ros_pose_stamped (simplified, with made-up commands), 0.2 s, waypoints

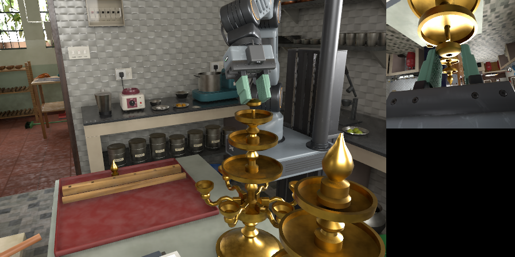R 380 414 396, 8 49 -87, -99 15 -1, 32. Base. Camera 727 946 528, -34 -89 -31, -93 37 -3
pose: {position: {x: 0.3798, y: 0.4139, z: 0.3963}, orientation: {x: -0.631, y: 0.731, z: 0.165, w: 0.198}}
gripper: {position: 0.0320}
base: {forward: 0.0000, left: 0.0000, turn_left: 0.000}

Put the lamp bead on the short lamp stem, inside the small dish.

pose: {position: {x: 0.3809, y: 0.4168, z: 0.3949}, orientation: {x: -0.631, y: 0.730, z: 0.166, w: 0.203}}
gripper: {position: 0.0000}
